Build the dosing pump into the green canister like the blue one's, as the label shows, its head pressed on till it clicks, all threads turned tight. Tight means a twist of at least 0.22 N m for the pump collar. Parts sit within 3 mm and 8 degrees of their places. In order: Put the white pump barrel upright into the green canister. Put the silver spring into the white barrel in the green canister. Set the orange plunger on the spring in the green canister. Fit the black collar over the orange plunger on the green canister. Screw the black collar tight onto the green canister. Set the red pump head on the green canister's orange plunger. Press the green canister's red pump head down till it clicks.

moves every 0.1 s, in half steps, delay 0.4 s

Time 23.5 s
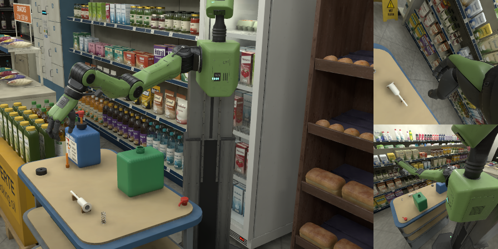C517 R395625603488593534436519425042t515518625i524575625m506575625r490540566e445594669

R525602518491514504500
R526600522491514502500
R524596523492512500500
R520588521492510500500
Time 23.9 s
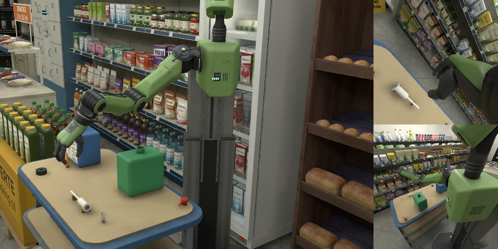C517 R401647604488594531427513433042t515518625i524575625m506575625r490540566e447609675

R516574520492508498500
R512558513
R507544508497502497500
R503524503498500500500
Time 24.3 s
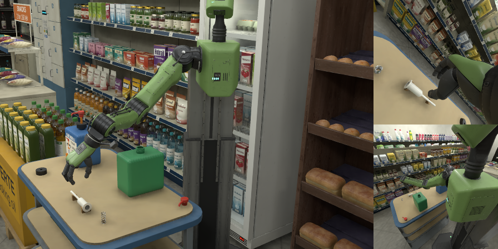C517 R406668609490596526421508439042t515518625i524575625m506575625r490540566e449621684

hold
hold
hold
hold
